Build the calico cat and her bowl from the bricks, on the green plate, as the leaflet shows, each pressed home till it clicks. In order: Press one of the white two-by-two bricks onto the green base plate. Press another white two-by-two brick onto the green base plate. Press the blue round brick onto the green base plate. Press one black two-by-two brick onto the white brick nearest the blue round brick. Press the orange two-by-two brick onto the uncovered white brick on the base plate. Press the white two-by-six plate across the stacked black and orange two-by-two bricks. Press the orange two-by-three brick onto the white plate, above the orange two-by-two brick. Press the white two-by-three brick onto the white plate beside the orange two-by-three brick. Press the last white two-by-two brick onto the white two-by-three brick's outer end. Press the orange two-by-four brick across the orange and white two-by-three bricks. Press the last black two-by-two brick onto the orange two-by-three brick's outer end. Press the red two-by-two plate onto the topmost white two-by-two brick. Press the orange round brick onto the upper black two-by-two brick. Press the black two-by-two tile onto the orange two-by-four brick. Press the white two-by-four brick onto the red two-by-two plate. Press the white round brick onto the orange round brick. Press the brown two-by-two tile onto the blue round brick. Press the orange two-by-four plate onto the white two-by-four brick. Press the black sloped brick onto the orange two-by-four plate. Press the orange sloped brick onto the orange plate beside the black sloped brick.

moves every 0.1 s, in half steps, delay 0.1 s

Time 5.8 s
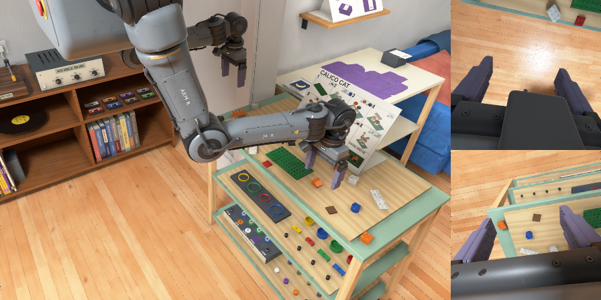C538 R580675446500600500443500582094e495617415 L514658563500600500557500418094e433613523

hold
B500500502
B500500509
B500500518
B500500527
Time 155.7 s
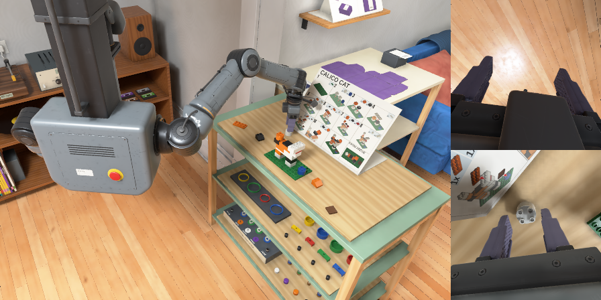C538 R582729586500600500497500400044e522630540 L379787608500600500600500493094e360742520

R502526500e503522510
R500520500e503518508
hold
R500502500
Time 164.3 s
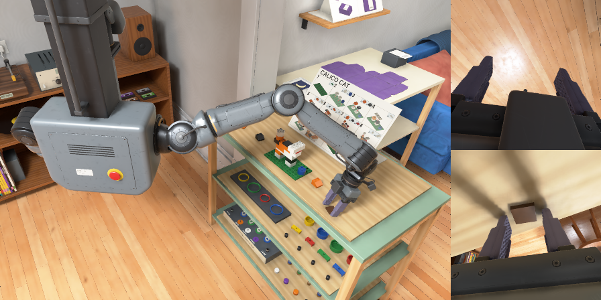C538 R603735469467594490528500404047e555637491 L378787608500600500600500493094e360742520

R500500500500500500472
hold
R500502500
hold
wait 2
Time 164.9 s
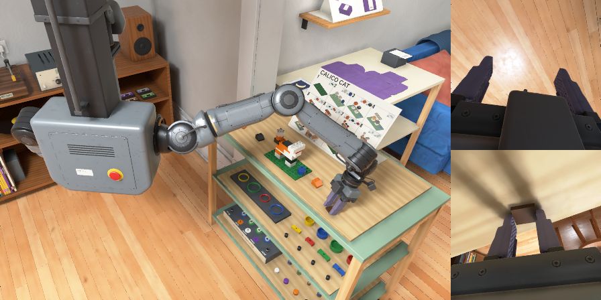C538 R603735469467594490528500404031e555637491 L379787608500600500600500493094e360742520

hold
hold
R498482504500502500500
R495462512500508500500
R488454535500524500500
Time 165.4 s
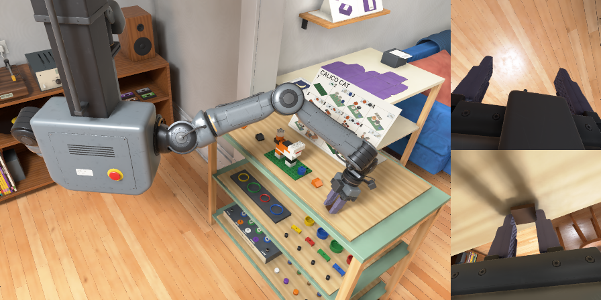C538 R603733469467594491527500404030e554636491 L378787608500600500600500493094e360742520

R478456558500540500500
R473466570500548500500
R471476576500552502500
R471484578500554502500
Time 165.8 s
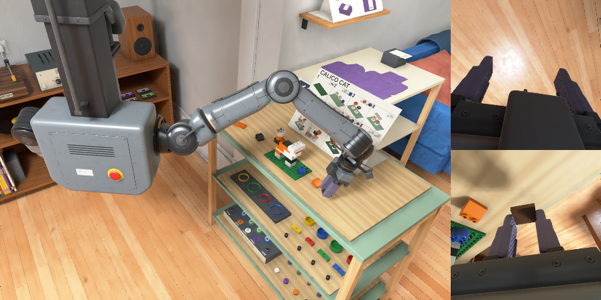C538 R598724482466594501496500400030e550625492 L379787608500600500600500493094e360742520

R471490578500556500500
R471494578500554500500e477474522
R471498578500554500500e478482536
R471502578500556500500e477482538
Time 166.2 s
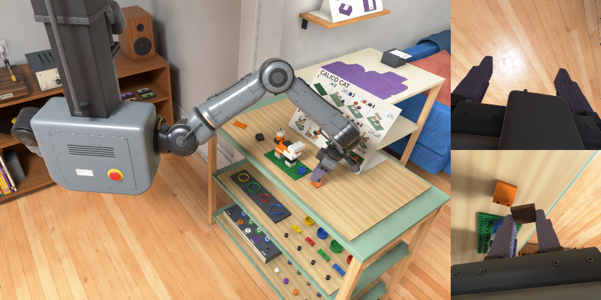C538 R592722500469594515455500411030e544617493 L379788608500600500600500493094e360742520

R471506576502554500500e476478530
R474510566502546502500
R481512551500536502500
R488514535500524500500
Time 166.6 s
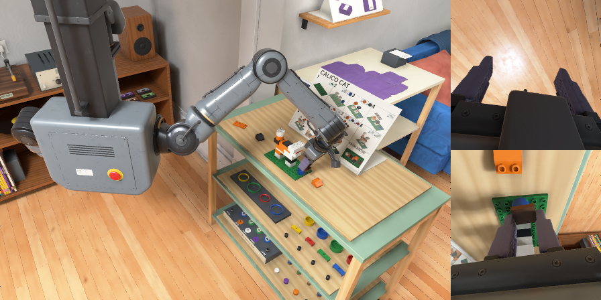C538 R585724516477594526425500434030e539612500 L378787608500600500600500493094e360742520

R493516519500514500500
R496512506
hold
hold
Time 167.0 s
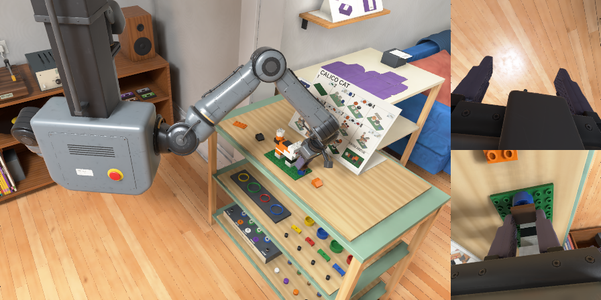C538 R584727519479594528419500441030e538612501 L379787608500600500600500493094e360742520

hold
R502504500
R502510502
R500510500
R498508500500500498500
